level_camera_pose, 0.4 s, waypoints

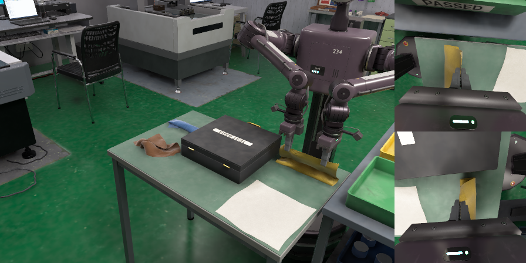R 374 701 1146, -1 100 -1, 67 1 74, 2. L 488 701 1042, -1 100 -1, -68 -1 -74, 2. Base. Camera 797, 1 48 88, 100 -1 0
R594675537499600499567501574002 L622675510499600499432499426002 B500500500

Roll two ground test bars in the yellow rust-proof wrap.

R590679533508599508567489573000 L618679507507599508433511427000
